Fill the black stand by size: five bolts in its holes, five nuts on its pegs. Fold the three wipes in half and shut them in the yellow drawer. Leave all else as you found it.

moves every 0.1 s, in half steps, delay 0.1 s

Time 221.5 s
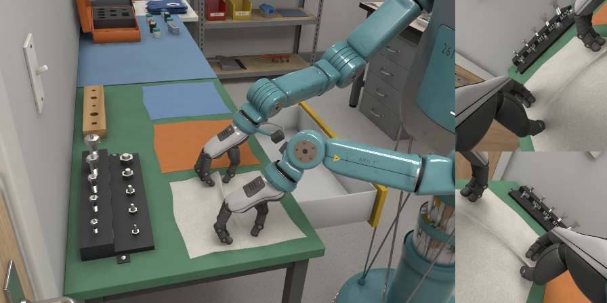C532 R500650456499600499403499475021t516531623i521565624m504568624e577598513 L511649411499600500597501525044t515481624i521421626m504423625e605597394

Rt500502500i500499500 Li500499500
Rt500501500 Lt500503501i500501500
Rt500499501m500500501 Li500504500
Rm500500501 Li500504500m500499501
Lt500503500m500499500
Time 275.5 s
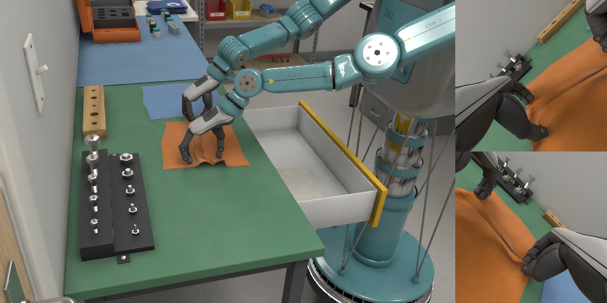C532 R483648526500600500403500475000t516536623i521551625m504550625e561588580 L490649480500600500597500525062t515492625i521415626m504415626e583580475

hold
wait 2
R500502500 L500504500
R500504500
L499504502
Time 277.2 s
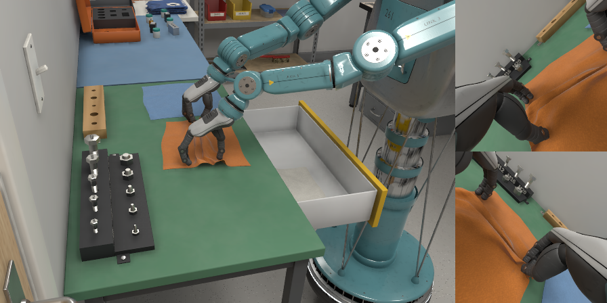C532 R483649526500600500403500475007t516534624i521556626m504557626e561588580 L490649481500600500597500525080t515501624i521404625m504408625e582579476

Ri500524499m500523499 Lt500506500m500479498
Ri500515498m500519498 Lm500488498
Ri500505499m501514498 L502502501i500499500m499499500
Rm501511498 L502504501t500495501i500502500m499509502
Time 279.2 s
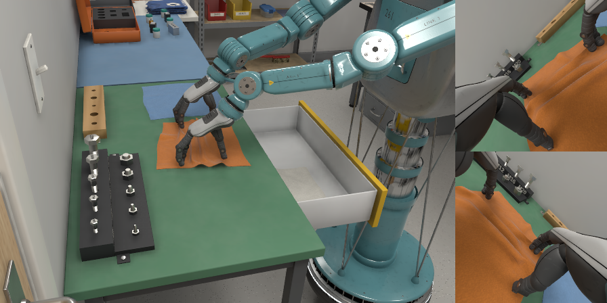C532 R483649526500600500403500475086t515495624i521597625m504595625e561588579 L490650481499600500597501525096t515508624i521398625m504395625e582579477

Rt500493498m500521497 Lt500504499
R499506502t499502501 Lt500501500
R500504500t499505502m500505499
Rt500504501m500501500 Lm500498500
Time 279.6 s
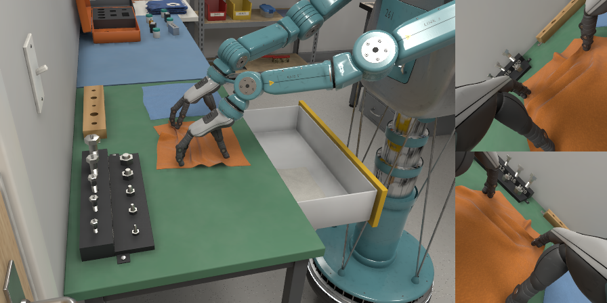C532 R483650526500600500403499475096t515484622i521606624m504616623e561588579 L490650481499600500597501525096t515512623i521394624m504395625e582579477

Rt500503501m499498500 Lm500498500
R497506501t500503501m499497501
Rt500503501m499495501 Lm500497500
Rt500504502m500494502
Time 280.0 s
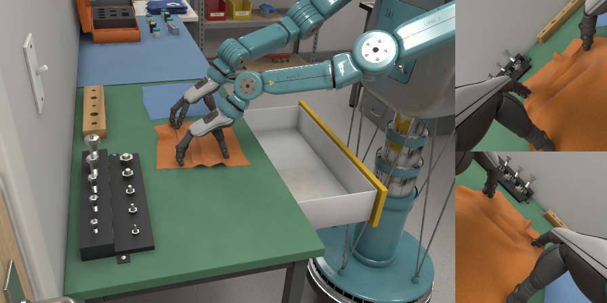C532 R483650526499600500403499475096t515486622i521605624m504614624e561588579 L490650481499600500597501525096t515512623i521394624m504394625e582579477

Ri501501500m500493502
Rt500504502m500492502
R502508501m500491502 L501506498
Rt500504502m500490502 Lm499497501
Rm500490502
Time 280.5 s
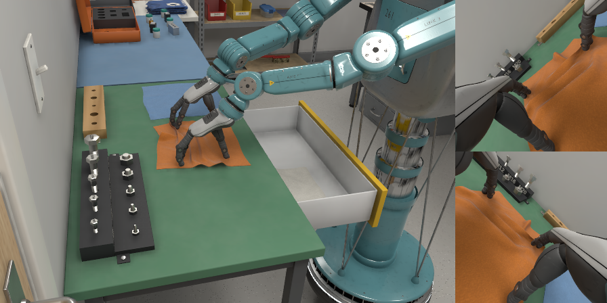C532 R483650526499600500403499475096t515487623i522606624m504611624e561588579 L490650481499600500597501525096t515512623i521394624m504395625e582579477

Rm500490501
Rm501490501 Lm500496500
Rm501490501 Lm500495499
Rm501491502
hold
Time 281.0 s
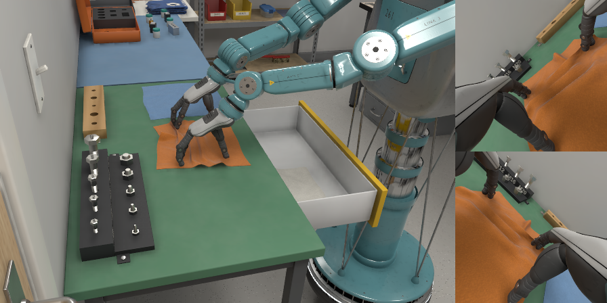C532 R483650526499600500403499475096t515489623i522606624m504607625e561588579 L489650481499600500597501525096t515512623i521394624m504395626e582579477

Lm500494499
hold
Rt501500500
Rt500499499
Rt500497499
Rt500496498
Rt500498500 Lm500494499
R503508502t500501501i499499500m500492501 Lt500499500i500501500m500495499
R503500502 L501498498i500501500
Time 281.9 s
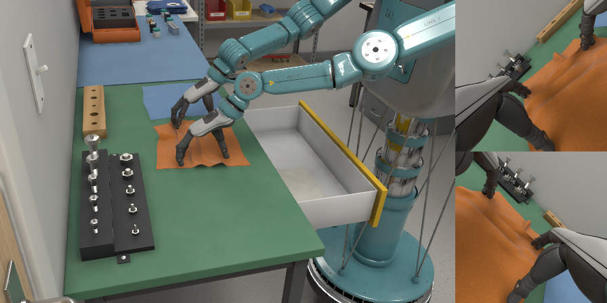C532 R483650526498600500403498475096t515487622i522605624m504606625e561588579 L490650481499600500597501525096t515512623i521395624m504394625e582579477

R502492501t500503501m500491501 L501488498m500496500
R501482503500500496500m500493501 L501478498m500499500
R500474500i500499501 L500472500501500498500t500499501i500501501m500505501e501498478
R500474500m500504500 L502474501
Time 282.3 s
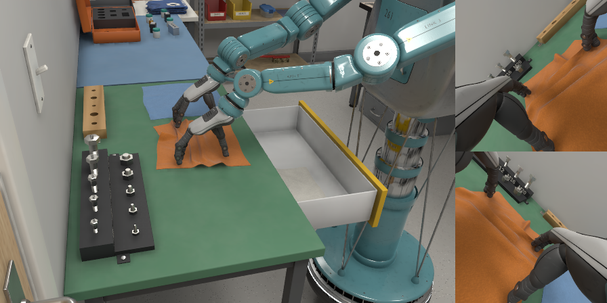C532 R483647527500600500403500475096t515489623i521605624m504598626e561588581 L490647480500600500597500525096t515511623i521395624m504390625e583580473

R500478500501500498500t500502501i500498501m500505499 L500478500499502497500t500498501i500502501m500506500
R500486500 L502488501
R500492500t500503501i500497501m500500499 L500492500501500498500t501497501i500502501m500501500
R502498501t500506501i500497501 L503498499i500501500m500501500
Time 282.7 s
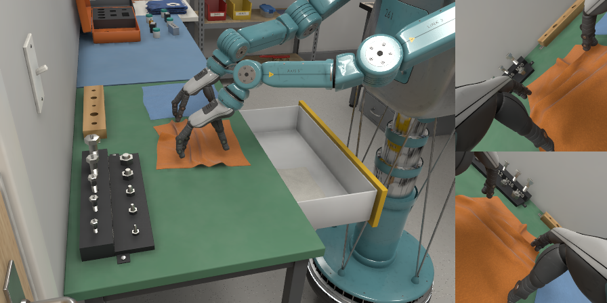C532 R483643526501600500403501475096t515491624i521603625m504602625e560588581 L490643481501600500597499524096t515509624i521397625m504397625e583580471

R502498501t500502500i501500500 L503498499t500493502i500504501m500503501
R504500500t500502500i500498500m500497500 L506498501t500497500i500503500m500505500
R506498501t500502499m500495500 L509498500t500497501i500502501m500501500
R510498503t500503500 L511500501t500503499i500500499m500500499
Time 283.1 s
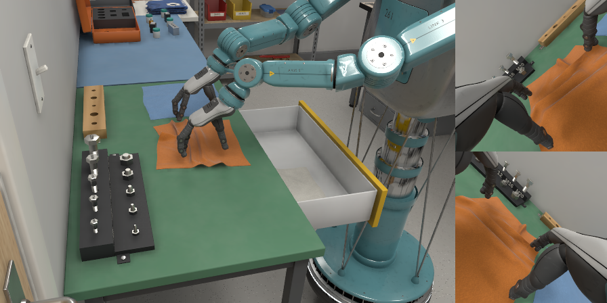C532 R484643527501600500403501475087t516495625i521597627m504598625e561588582 L491642481502600500597498525089t515504625i521401626m504400625e584581469

R510498503t500504500i500500499m500495500 L511500501t500498499i500503499m500505500
R511500501i500498498m500499500 L513500501m500505500
R512500502t500505500i500506498m500499500 L515500502t500495500i500506499m500506501
R514500503t500501500i501508498m500498500 L518498501t500496500i500502499m500505500
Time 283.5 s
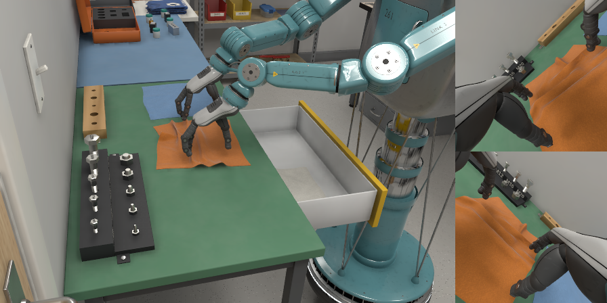C532 R486643527501600500403501475080t516500625i521594627m504595625e562590584 L494642481501600500597499525082t515502624i521405625m504404625e586584466

R514498503t500504500i501503499m500495500 L518498501t500495500i500505500m500507500
R515498502t499504500i500492500m500495500 L520500502i500505500m500505500
R517500503t499506500i500489500m500493500 L520500502t500494500i500505500m500505500
R516502504i500490499 L520502502i500505500m500505500
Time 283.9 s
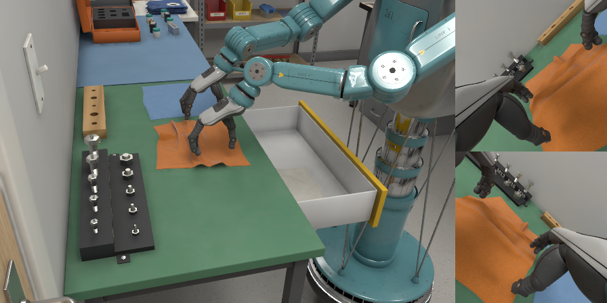C532 R490642528501600500403501475072t515504625i521592626m504589625e563593587 L498642481501600500597499525070t515496624i521411625m504411625e590587463

R516500504t500506500i500490499m500494500 L520500502t500494500i500507500m500507500
R517500503t500509500i500489500m500495500 L520500502t500490500m500505500
R517500503t500510500i500494500m500493500 L520500502t500494500i500505500m500505500
R514500503t500508500i500495500 L518500501i500505500m500505500
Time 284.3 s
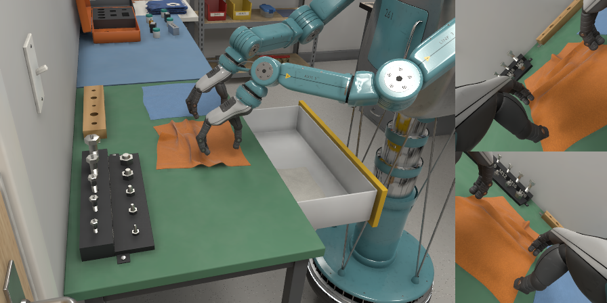C532 R493642528501600500403501475053t515513625i521580625m504582625e565595589 L502642482501600500597499525055t515487625i521418625m504418625e593590460

R514500503t500504500i500495500m500494500 L517500503t500495500i500505500m500505500
R515502502t500503500i500495500m500495500 L518502501t500491500i500505500m500505500
R517502503t500505500i500495500m500494500 L520502502t500495500i500507500m500505500
R517502503t500504500i500495500m500495500 L520504502t500496500i500505500m500505500
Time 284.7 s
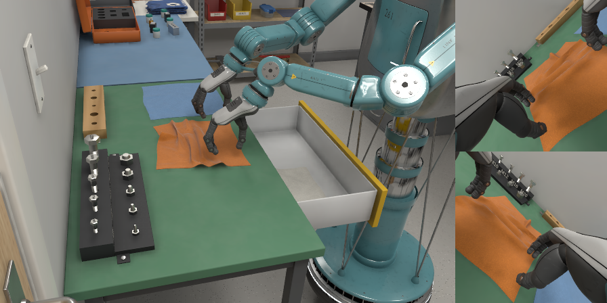C532 R496642529501600500403501475042t515518625i521575625m504575625e567597591 L506642482501600500597499525042t515481625i521425625m504424625e596592458

R517504503t500506500i500495500m500494500 L520504502t500495500i500505500m500505500
R518508501i500495500 L521506500t500496500i501505500m500505500
R518508501t500505500i500495500m500495500 L521508500t500494500i501505500m500505500e512506486
R515510502t500505500i500495500m500495500 L518510501t500495500i500505500m500505500
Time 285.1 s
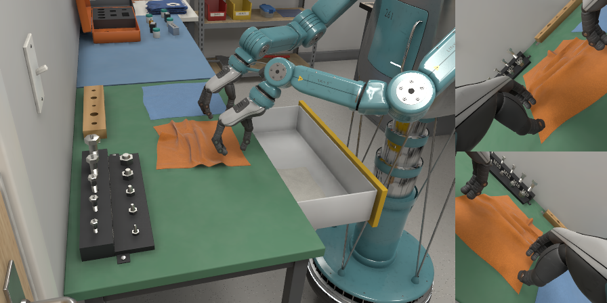C532 R500644529501600500403501475030t515524625i521569625m505569625e569599593 L510643482501600500597499525031t516477625i521431625m504430626e599594455

R511510501t500505500i500495500m500495500 L513510501t500495500i500505500m500505500
R508510502t500505500i500495500m500495500 L509510500t500495500i500505500m500505500
R506510501t500504499i500498500m500499500 L506510501t500497499i500502499m500501499
R503512499t500501500i500499500m500499500 L503514502t500492498i500505499m500503499
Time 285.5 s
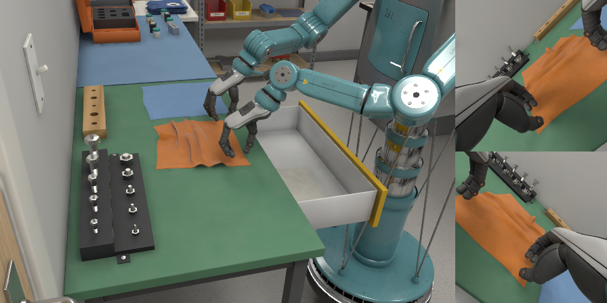C532 R502646530501600500403501475019t515530625i521563625m505564625e570600594 L512645482501600500597498525020t516471625i521437625m504436625e601595454

R501516498t500503499i500498500m500499500 L502516501t499499500i500501500m500501500
R500518500t501507498i500495499m500497499 L500518500t500495499i500504500m500503500
R500520500t500501500i500499500m499500500 L500518500t501490497i499507498m500504499
Ri500501500m499500500 L500512500t500501500i500499500m499500500
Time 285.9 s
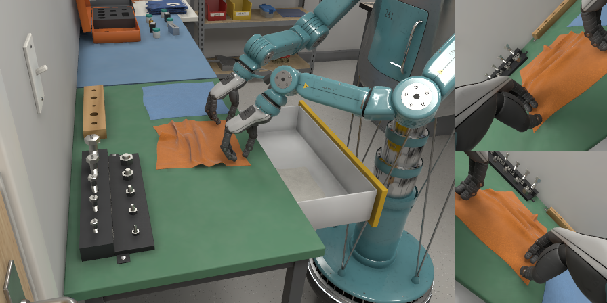C532 R502649529501600500403501475012t516534623i521560625m505562625e571601593 L512649482502600500597498525013t515467624i521440625m504438625e601596455

R500506500 Li500496501m500499501
Rt499497501i500503501m500501501 Lt499507502m500498501
Rt500496501
Ri500503501
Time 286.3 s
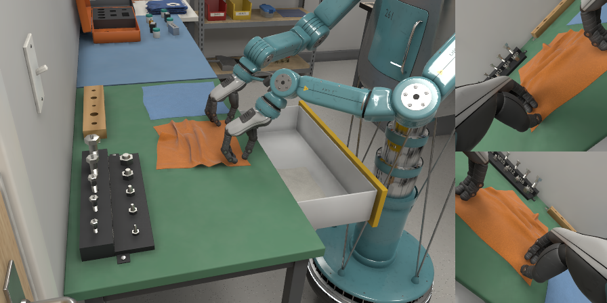C532 R502649529501600500403501475014t515532624i521561625m504562625e571601593 L512649482501600500597499525016t515469624i521438625m504438625e601596455

Rt500495501 L498504499
Ri501504501 Lm500498500
L500506500i500498500
Rt499496501i501504501m501501501
Lm500498501
R500504500i500504501 Li500498501
Ri500504501
Rm500502500 Li500498501
Li500497501
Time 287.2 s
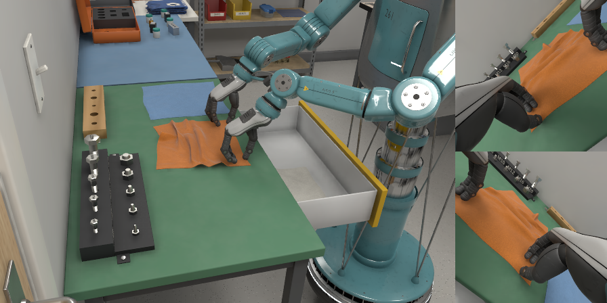C532 R502649529501600500403501475018t515530625i521563626m505563625e571601593 L512649482501600500597499525017t515469624i521438625m504437625e601596455

R502504501t500498500i500503500 L503504499
R505504503m499501500 L504504500i501497501m500498501
R508504502t500499500m499500500 L506506501
R510504503 L511506501m500499501
R511506504t500502500i500498500 L514506503
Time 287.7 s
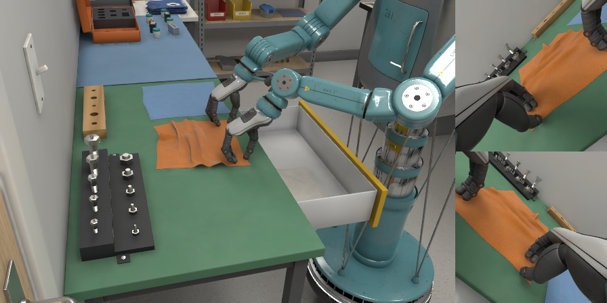C532 R503649530501600500403501475021t515529624i521566626m504564625e571601594 L513649483501600500597499525019t515469624i522436626m504435626e602597455

R513506505t501507498i500494499m500497499 L515506502m500502500
R515506506t501511497i499491498m500496499 L517508503i499501500
R518506505 L519508504i499502499m500505499
R518504505t500496502i500498500m500501501 L519506504m500506499
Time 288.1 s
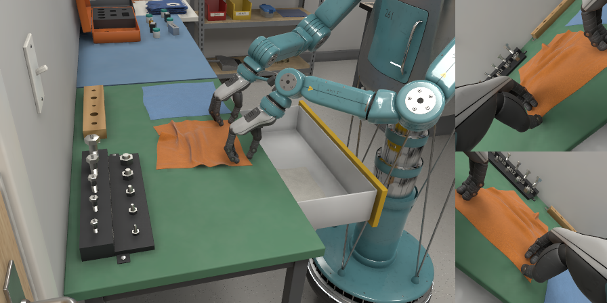C532 R506649531500600500403500475007t516539622i521561625m504561625e573603595 L516649483500600500597500524019t515469624i521437626m504434626e604598454

R515504506m500502501 L520506502m500507499
R515504506t499493502 L519506504
R515506506 L517506503m500505499
R516506504t500498500 L517506503
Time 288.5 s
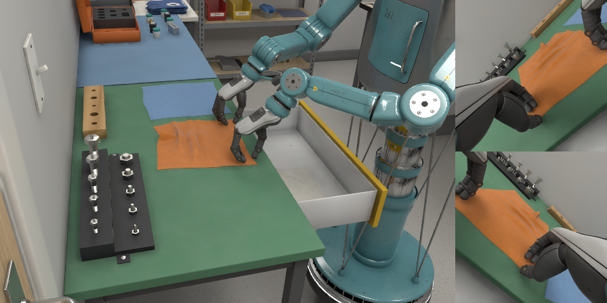C532 R508649531500600500403500475017t515531625i521562626m504565626e574604597 L519649484501600500597499524017t515469624i521438625m504438626e606599453

R518506505t500499500 L517506503
R518506505m501497499 L517506503m500502499
R515506506m501496499 L517506503
R513506505 L514506503m500501499
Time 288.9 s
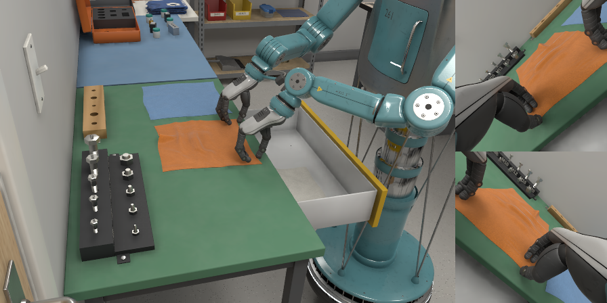C532 R511649532500600500403500475018t515531625i521562626m504565626e576605599 L522649484501600500597499525016t515469624i521437625m504439625e608600452

R511506504m500496499 L512506502
hold
R508506502m500501500 L508506502m500498500
Ri499496499 L506506501i500504499
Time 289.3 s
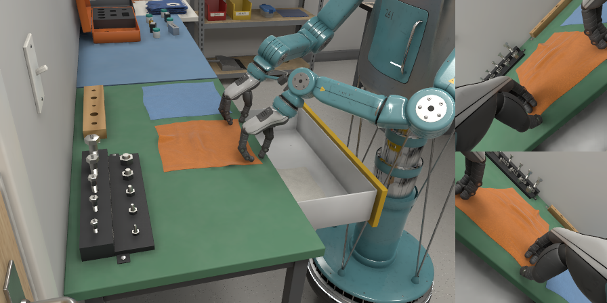C532 R512649532500600500403500475018t515531625i521566626m505562625e577605599 L523649485501600500597499525018t515469624i521434626m504439624e609601451

Li500505499m500498501
Ri500495499 Li500506499
Ri500495498
Ri500494498 Li500506499
R502502501 L503500499m500499500
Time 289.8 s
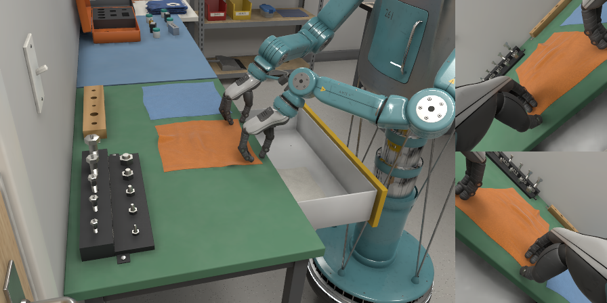C532 R512649532500600500403500475017t515531625i521563625m505563625e577605599 L523649485501600500597499525017t515469624i521437626m504438625e609601451

R501492503m499500500 L503492499
R499482502i500501501 L500482500
R496476500i500503501 L496476500499500502500i500498500
R494480499 L494480499i500496501
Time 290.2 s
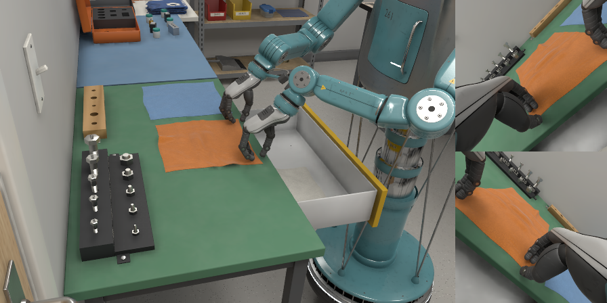C532 R512646533501600500403501475016t515531625i521561625m504563625e576605600 L523646485501600500597499525015t515469624i521441625m504437625e609600451

R490486497 L490486497
R486492497t500498500i500502500m500502500 L485492498t500502500i500496500m500498500
R480494495i500502500 L478494499
R472494493t500496500i500504500m500504500 L470494497t500504500i500496500m500496500
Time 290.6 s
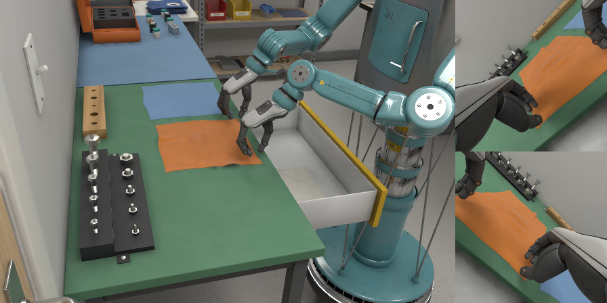C532 R510644532501600500403501475019t515530625i521563625m504564625e574603598 L521644484501600500597499525019t515470624i521437625m504436625e606599452

R464496491 L463496496
R459496491t500496500i500504500m500504500 L459496495t500504500i500496500m500496500
R458498493i500503500 L456496496i500497500
R459498491t500497500i500503500m500503500 L456498496t500503500i500497500m500497500
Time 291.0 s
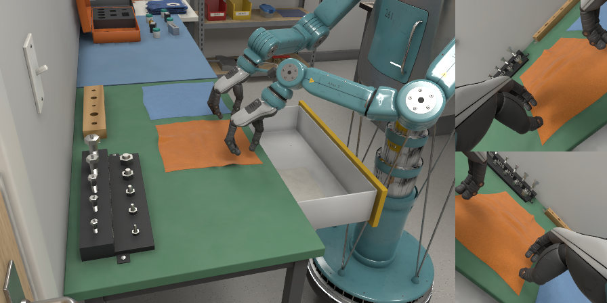C532 R501644530501600500403501475028t515526625i521568625m504568625e570600594 L512643483501600500597499525028t515474624i521432625m504432625e600596455

R459498491 L458500497
R459500491t500497500i500502500m500502500 L458500493t500503500i500498500m500498500
R459502491 L457500492
R458504493i500502500m501502500 L457504494i500498500m500499500
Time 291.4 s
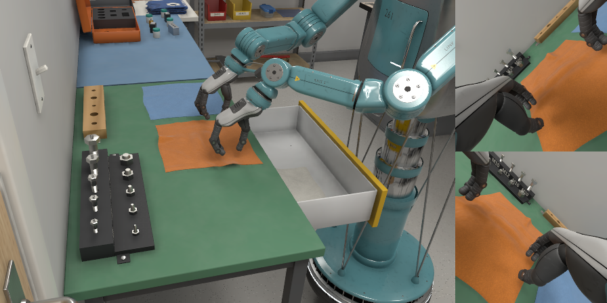C532 R494643529501600500403501475032t515523625i521570625m504570625e566595588 L504643482501600500597499525032t515477624i521430625m504429625e594591460

R461506492 L459506495i500499500m500499500
R467508493m500501500 L466508495i500499500m500499500
R476508493 L472508496
R483510497 L483510497
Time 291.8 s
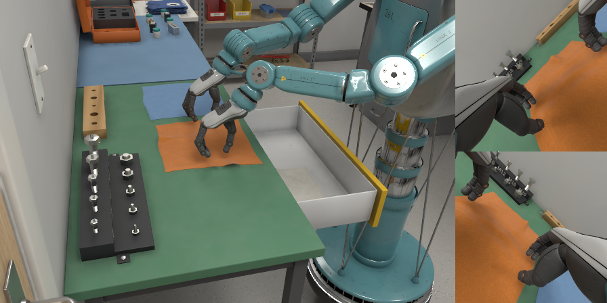C532 R486645527501600500403502475035t515522625i521572625m504572625e562590582 L496645481501600500597499525035t515478624i521428625m504428625e588587466

R492512498 L491512500
R497516501 L498518499
R500520500 L500520500
R500518500 L500516500
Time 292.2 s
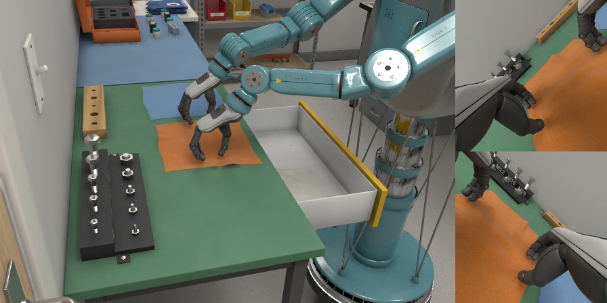C532 R485648527501600500403501475035t515522625i521572625m504572625e562589581 L495648481501600500597499525035t515478624i521428625m504428625e587586468

hold
L500502500
hold
hold
R500502500 L500502500
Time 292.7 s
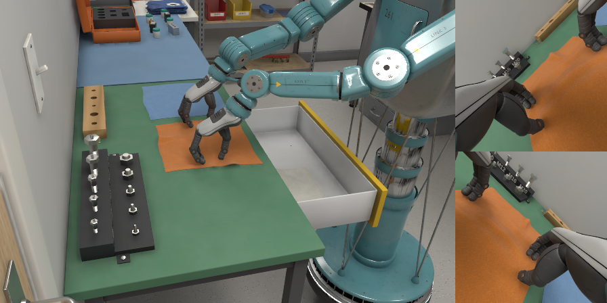C532 R485649527501600500403501475035t515522625i521572625m504572625e562589580 L495649481501600500597499525035t515478624i521428625m504428625e587586469

R500506500 L500504500
R500508500m501500501 L500506500
Rt501500500m501501501 L500508500
R502510501 L500510500
Lt501501500
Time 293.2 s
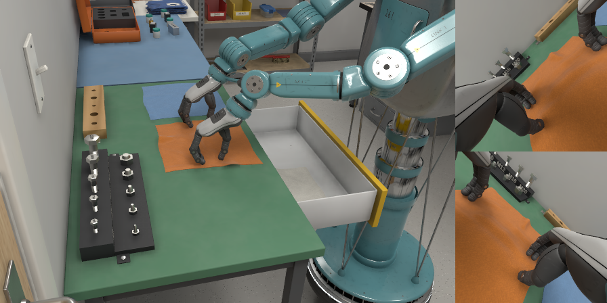C532 R484649527500600500403501475035t515522625i521571625m504572625e562589580 L494649481500600500597500525035t514478624i521429625m504429625e587586469

hold
Ri500501501m500501501 Lm500499501
L503508499
Rt501499500 Li500499501
Lt501500501
Lm501498501
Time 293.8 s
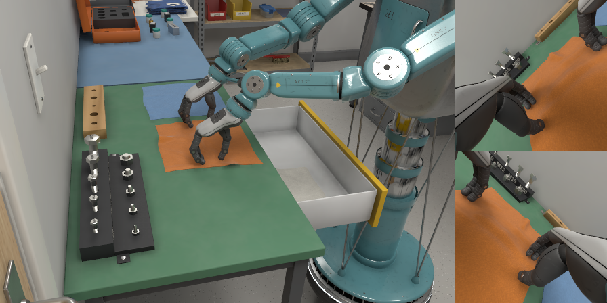C532 R484649527500600500403500475035t515521624i521571626m504571625e562590580 L494649481500600500597500525035t515478624i521429626m504428625e587586469

Ri500502500 Li500498500
Rm500502501
hold
Rt500503500i500497500m500498500 Lt500496500i500503500m500502500
Rt500508500i500491500m500492500 Lt500494500i500510500m500509500
Rt500504500i500496500m500497500 Lt500493500i500512500m500511500
R502510501t501509498i500494498m500496499 Lt500497499i500507499m500506499
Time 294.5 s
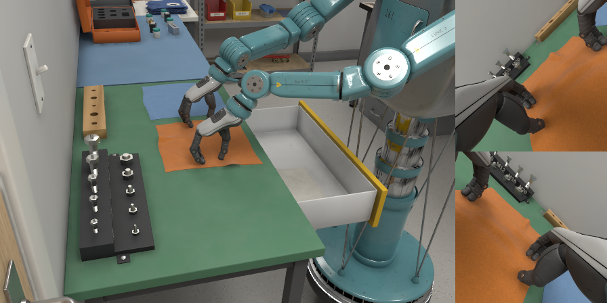C532 R484649527500600500403500475027t515526625i521569626m504568626e562589580 L494649481500600500597500524028t515476625i521434626m505433626e587586469

Rt501515496i500488497m500494498 L503510499t500496499m500502499
Rt501519495i500485496m500493498 Lt501489497i500505498m500503498
Rt501514496 Lt501482496i500510498m500505499
R502508501m500496499 Lt502478494i499512496m500506498
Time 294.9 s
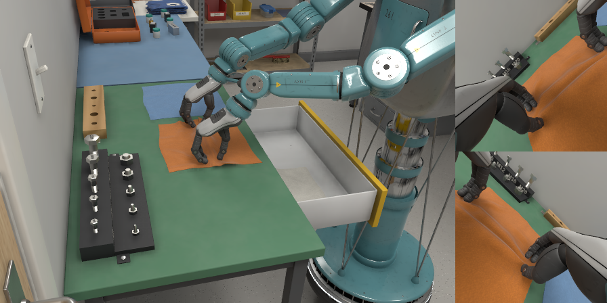C532 R484650527500600500403500475004t516541621i521558623m504561623e562589580 L495650481501600500597499524016t515470624i521440624m505438624e587586469

R502508501t500505499i499494499m500497500
Li499507498m500503499
R503510502t501506498i500493498m500497500
Rt501507498i500492498m500497500 L501508498i500507498
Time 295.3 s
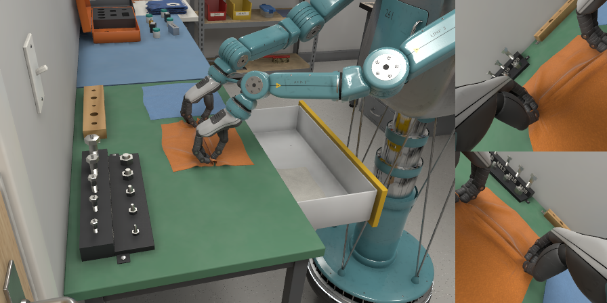C532 R484650526500600500403500475001t516542621i520558624m504558623e562589580 L494650481500600500597500524001t515459621i520444624m505442623e587586469

Rt501505499i500494498 Lt501494498m500502500
Rt500503500i500495499m500499500 Lt501496499i500505498m500501500
R502510501t500501500i500496499 L501510498t501498500i500504499m500500501
Rt500498501i500497500m500501501 Lt500499501i500502500
Rt499497501i500498500m500502501 Lt500501501i500501500m500499501
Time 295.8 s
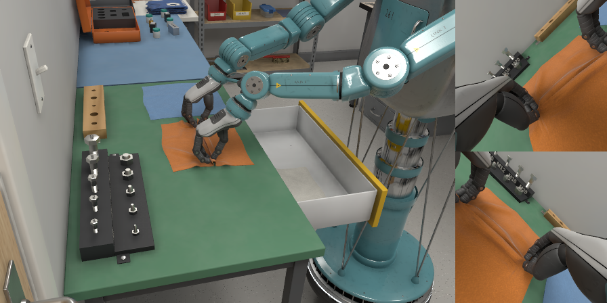C532 R484650526500600500403500475002t516540622i521557624m504557624e562589579 L494650481500600500597500524002t515461622i521445624m505443624e587586469

Rt499496501i500499500 Lt500502501i500500501
Rt499496502 Lt500502501
Rt499496502i500500501m500501501 Lt500503501i500499501
Ri500501501
hold
Rt500502499i500498499m500499500 Lt500499500i501500500m500500501
R503510504t501506498i500495499m500497500 L504508497t501495498i500503499m500501500
R503508504t501510497i500492498m500496499 Lt501491497i500505498m500502499
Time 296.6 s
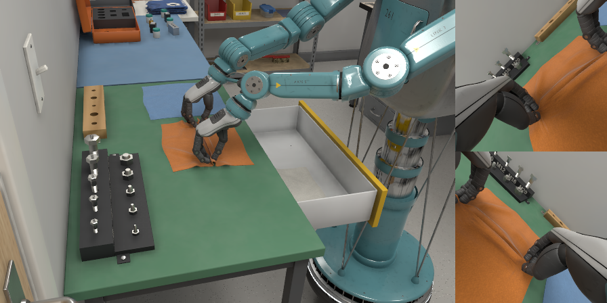C532 R484649526500600500403500475003t515539623i521556625m504557625e562589580 L494650481500600500597500524002t515461623i521446624m505443624e587586469

L503506499
R505506503t501509497
Ri499493497m500498499
Rt501508497i499492497 L503506499
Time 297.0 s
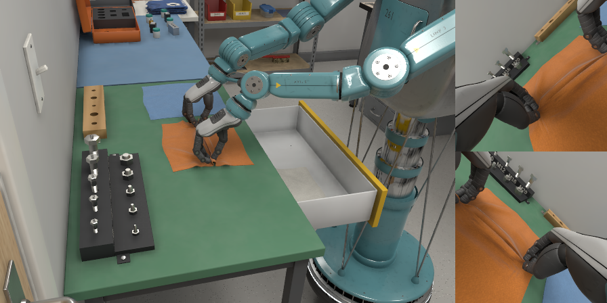C532 R485649526501600500403501475000t515542623i521555625m504554624e562590580 L494650481500600500597500525001t516460623i521446624m505444623e587586469

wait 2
R501504503 L503502499
R501498503 L503498499
R501492503 L503492499
R502488501 L501484498
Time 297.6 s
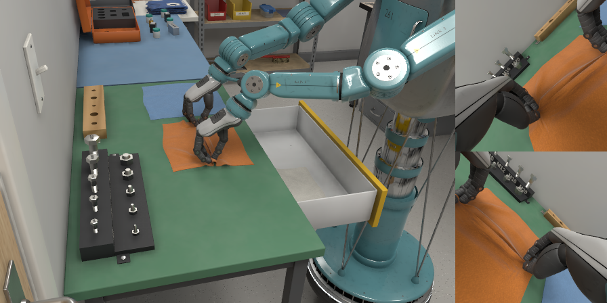C532 R485648527501600500403501475000t515542623i521555625m504553624e562590581 L495649481501600500597499525001t516460623i521446624m505444623e587586468

R500482500 L500480500
R500480500 L500480500
R499478502 L500478500
R499478502 L501478498
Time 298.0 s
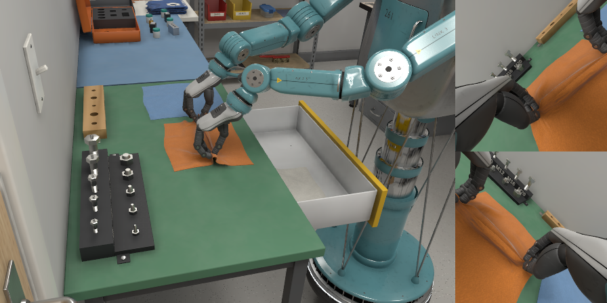C532 R485644527501600500403501475000t515542623i521555625m504553624e562590582 L495644481501600500597499525001t516460623i521446624m505444623e588586467

R499486502 L500486500
R500494500
R500500500 L500500500
hold
hold
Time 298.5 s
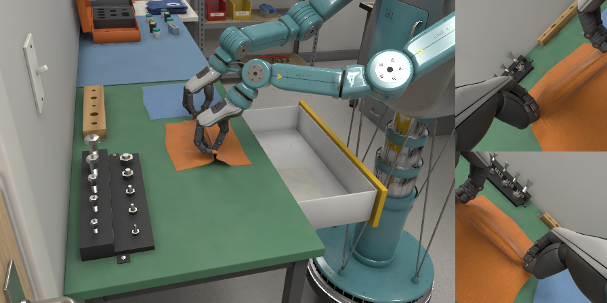C532 R485643527501600500403501475000t515542623i521555625m504553624e562589582 L495643481501600500597499525001t516460623i521446624m505444623e588586466

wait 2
R500494500 L500494500
R500486500 L500486500
R501480503 L503480499
R502478501 L503478499
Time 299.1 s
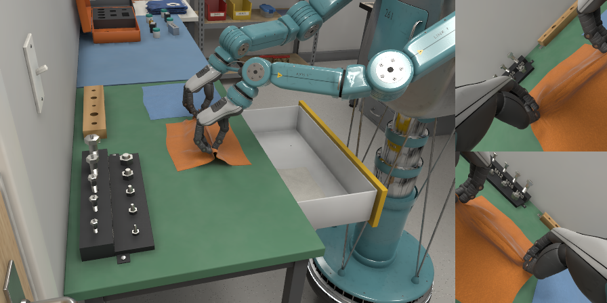C532 R485640527501600500403501475000t515542623i521555625m504553624e561589583 L495640481501600500597499525001t516460623i521446624m505444623e588586465

R502478501 L503476499
R502474501 L503474499
R501472503 L503472502
R501470503 L503470502
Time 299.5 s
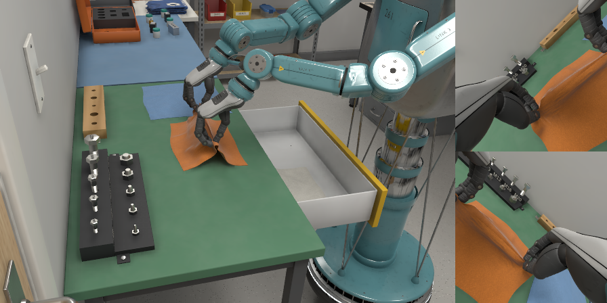C532 R485635527501600500403501475000t515542623i521555625m504553624e561589584 L496635481501600500597499525001t516460623i521446624m505444623e588586463

R502470501502500501500 L504468500
R502468501 L504468497
R502468501 L503468499
R501468503 L504468500
